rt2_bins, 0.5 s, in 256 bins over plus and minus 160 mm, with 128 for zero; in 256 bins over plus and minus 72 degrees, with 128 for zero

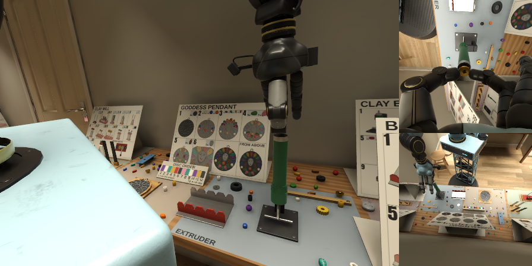R 530 41 1031, 6 -3 -100, 91 42 4, 16, tips 0 -23 158, 30 111 168, 0 16 160, -30 110 167. Camera 153 -163 1141, 59 77 -26, 78 -62 -8

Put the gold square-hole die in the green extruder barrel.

0 128 128 120 128 127 128 254 128 129 127 128 128 128 128 128 129 128 128 128
